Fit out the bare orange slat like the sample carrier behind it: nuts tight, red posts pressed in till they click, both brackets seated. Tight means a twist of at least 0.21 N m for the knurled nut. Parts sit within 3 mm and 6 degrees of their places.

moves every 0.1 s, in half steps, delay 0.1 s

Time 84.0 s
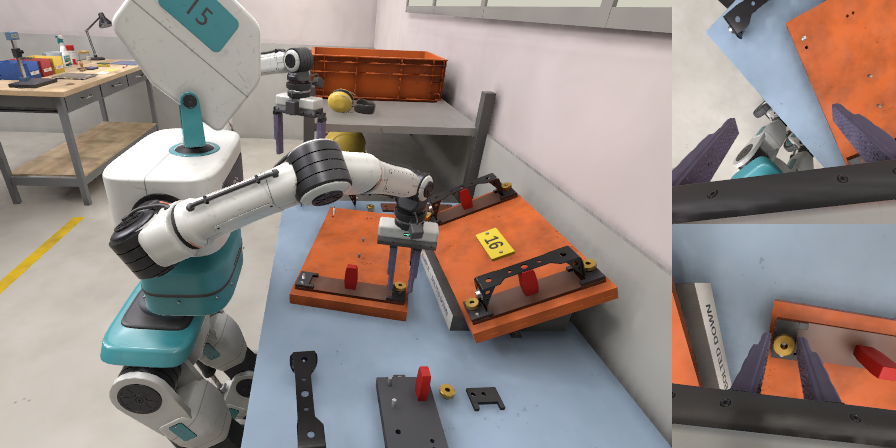C528 R544649448500600500400500497035e496558395 L476601539500600500588500452128e417551582

R500498500500396500500
R500500500500394500500
R501500499500394500500
R500500500500394500500
R500500500500394500500
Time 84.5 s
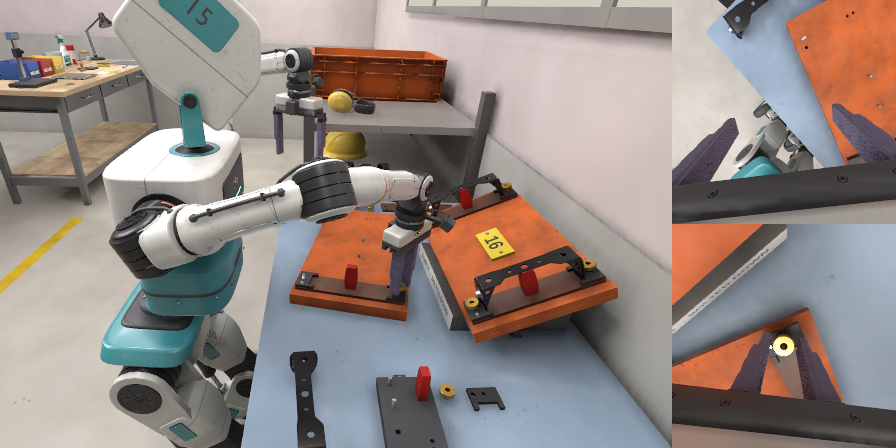C528 R544649448500600500449500414035e498563391 L476601539500600500588500452128e417551582

R500500500500396500500e503510495
R500502500500396500500
R500500500500394500500
R500500500500394500500
R500500500500394500500
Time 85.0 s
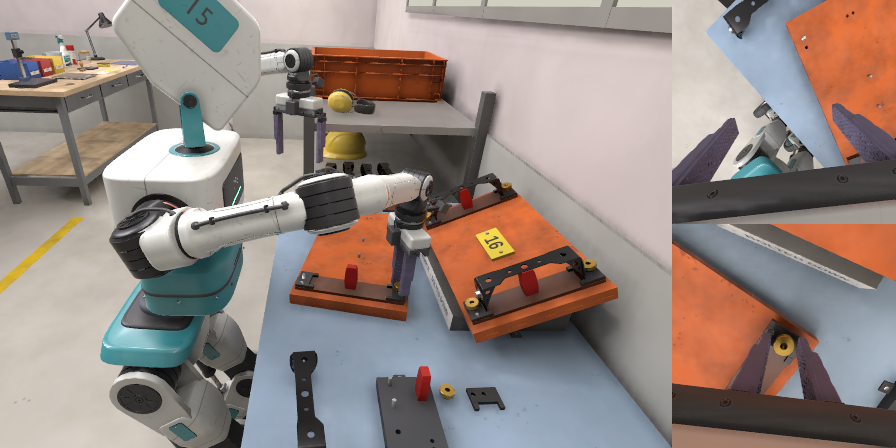C528 R544649447500600500545500411035e499567389 L476601539500600500588500452128e417551582

R500500500500394500500
R500500500500396500500
R500502500500396500500
R500500500501394501500e502508496
R500500500501394501500
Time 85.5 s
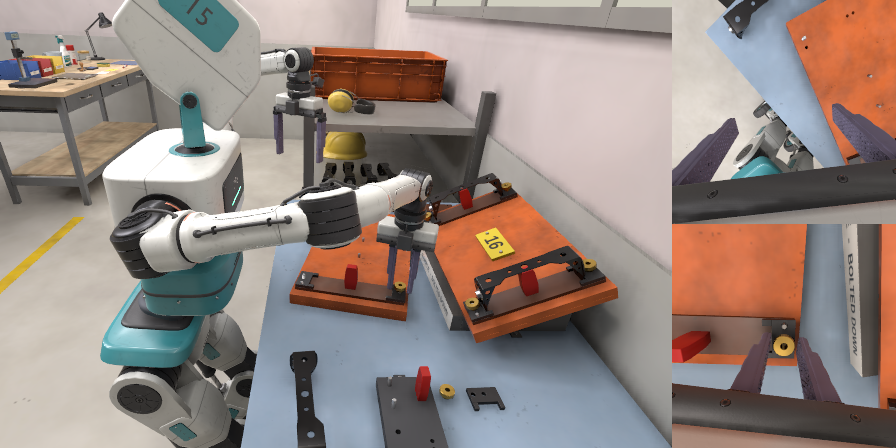C528 R544649447500600500600500490035e500571387 L476601539500600500588500452128e417551582

R500500500500394500500
R500502500500394500500
R500500500500396500500
R500500500500396500500
R500500500500394500500
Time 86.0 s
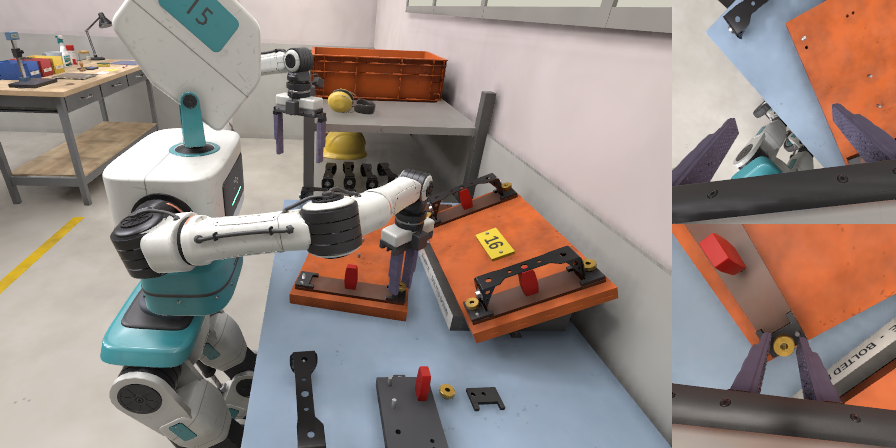C528 R544649447500600500562500579035e501575386 L476601539500600500588500452128e417551582

R500500500500394500500
R500500500500394500500e501504501
R500500500500394500500
R500500500500394500500
R500500500500402500465
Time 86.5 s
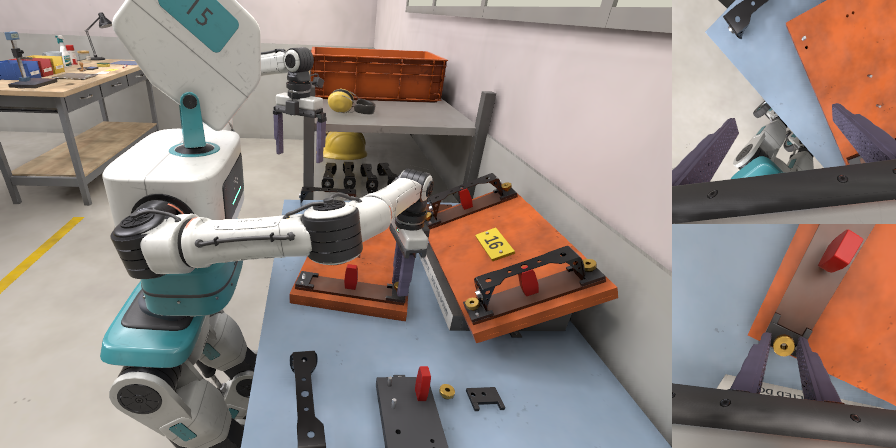C528 R544649447500600500466500594035e501577385 L476601539500600500588500452128e417551582

R500500500500440500500
R500498500499488499500
R500498500499544499500
R500500500500588500500
R500500500500606500500e498486504
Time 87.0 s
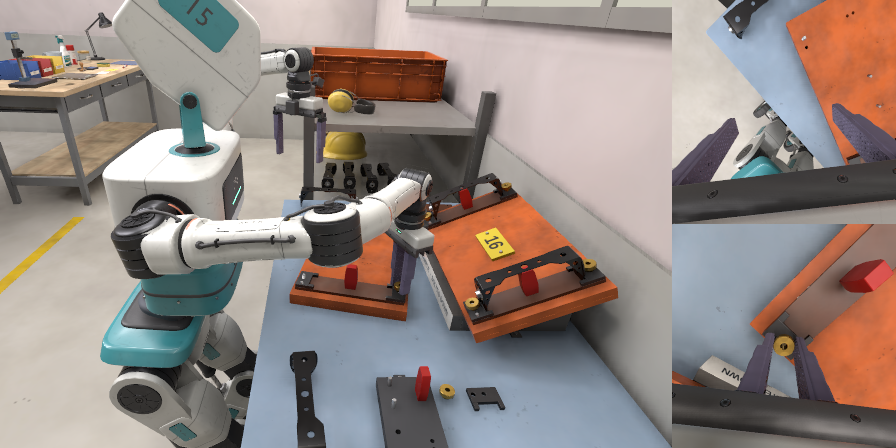C528 R544649447500600500474500596027e501577385 L476601539500600500588500452128e417551582

R500500500500608500500
R500500500500608500500
R500500500500610500500
R500500500500610500500
R500500500500608500500e497486503
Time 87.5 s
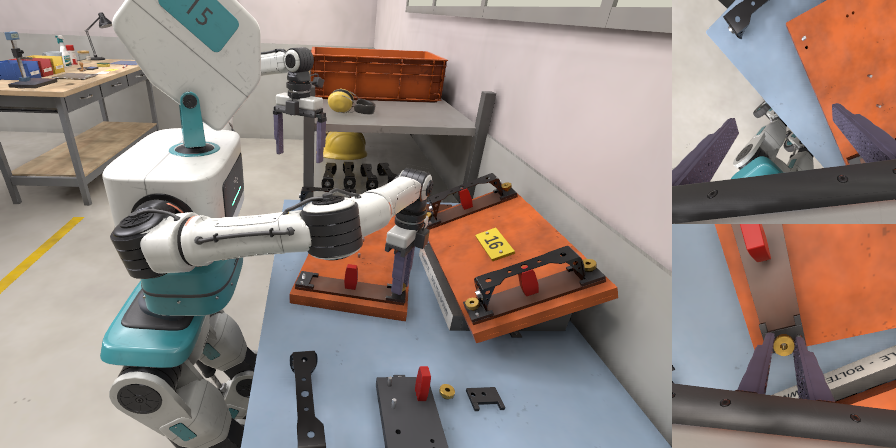C528 R544649447500600500570500572027e501574386 L476601539500600500588500452128e417551582

R500500500500608500500
R500500500500608500500
R500500500500608500500
R500500500500608500500
R500500500500608500500e496484504
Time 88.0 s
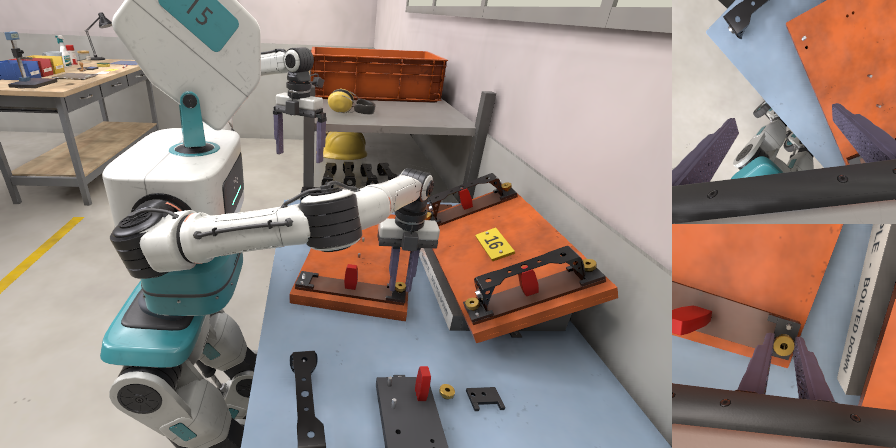C528 R544649447500600500597500477027e500571387 L476601539500600500588500452128e417551582

R500500500500610500500
R500500500500610500500
R500500500499608499500
R500498500499608499500e494480508
R500498500500608500500
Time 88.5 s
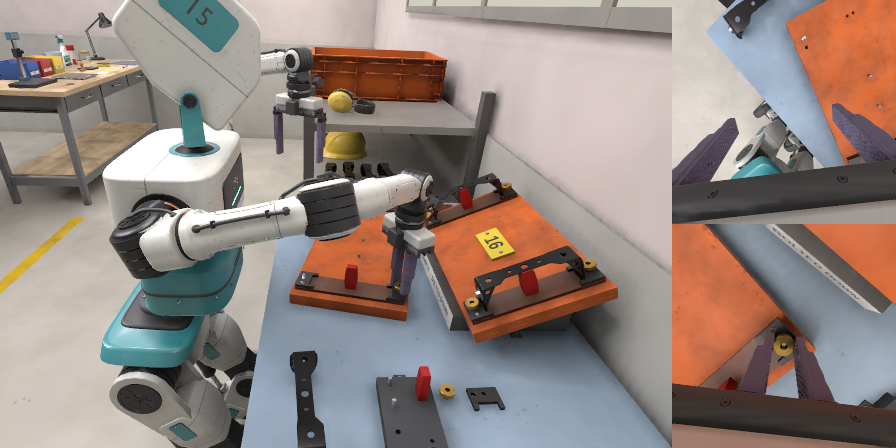C528 R544649447500600500530500405027e499567389 L476601539500600500588500452128e417551582

R500498500500608500500
R500498500500608500500
R500498500500608500500e493478514
R500498500500610500500
R500498500500610500500
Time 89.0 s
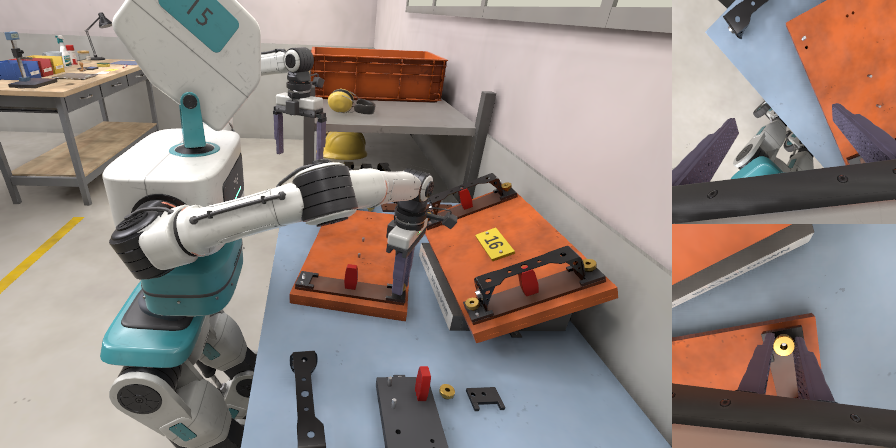C528 R544649447500600500433500425027e497562391 L476601539500600500588500452128e417551582

R500498500499608501500
R500498500499608501500
R500498500500608500500
R500498500500608500500
R500498500500602500510
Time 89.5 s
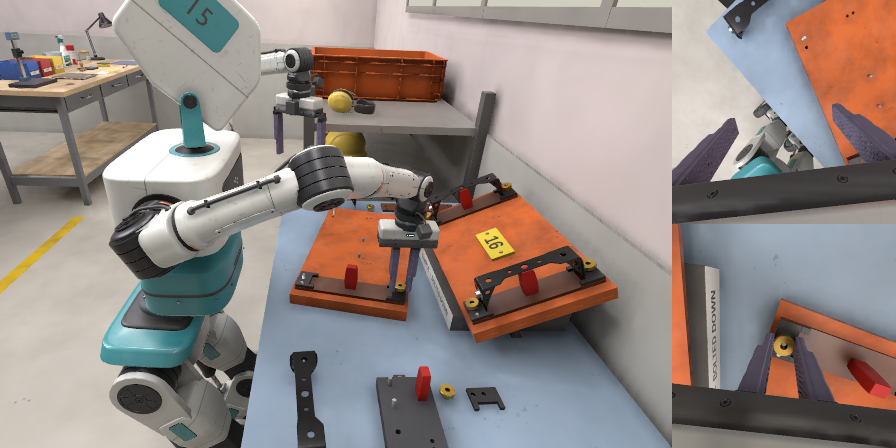C528 R544649447500600500402500519027e495557395 L476601539500600500588500452128e417551582

R500498500500564500508
R500498500499522501500
hold
R500502500500500500500
hold
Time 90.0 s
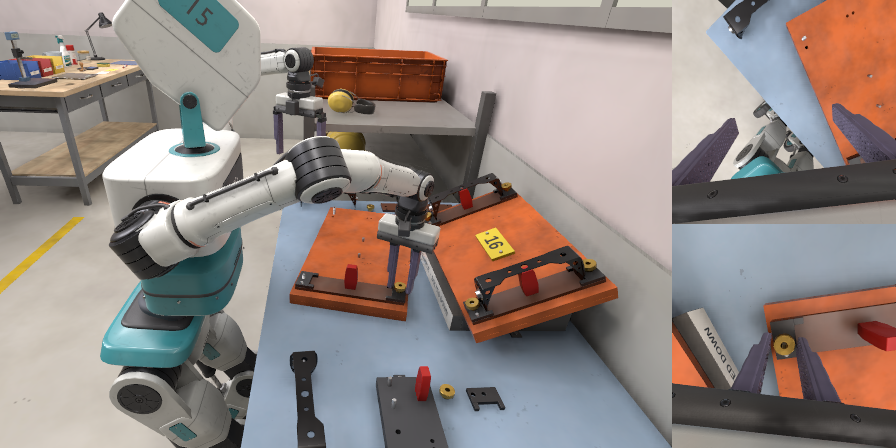C528 R544649448500600500411500546035e495556397 L476601539500600500588500452128e417551582

R499500499
hold
hold
hold
R500500500500454500500
R500500500500408500500
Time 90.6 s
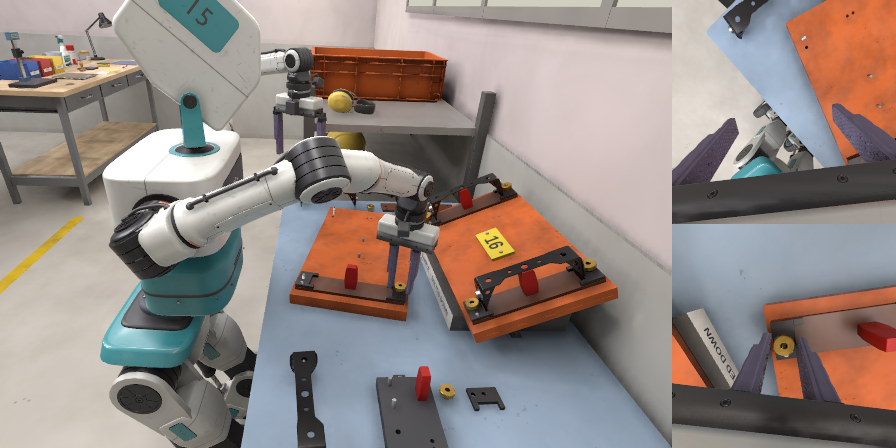C528 R544649447500600500409500542035e495557396 L476601539500600500588500452128e417551582

R500502500500392500500
R500500500500392500500e506514489
R500500500500392500500
R501500501500392500500
R500500500500390500500
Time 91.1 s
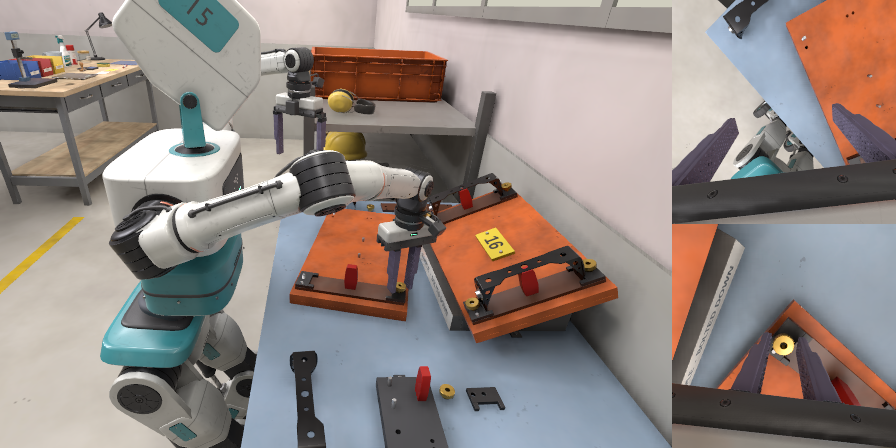C528 R544649448500600500417500445035e497562392 L476601539500600500588500452128e417551582

R500500500500390500500
R500500500500392500500
R500500500500392500500
R500500500500392500500
R500500500500392500500e503510495
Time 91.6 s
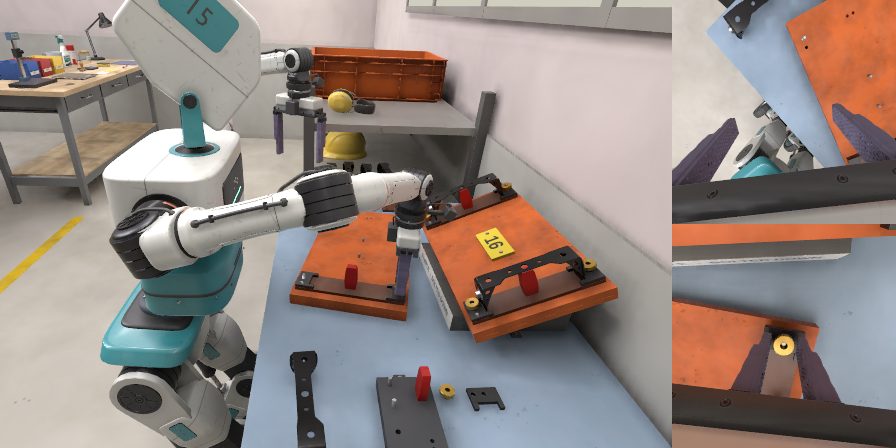C528 R544649447500600500506500400035e499567389 L476601539500600500588500452128e417551582

R500500500500392500500
R499500501501392501500
R500502500501392501500
R501502499500392500500
R500500500500390500500
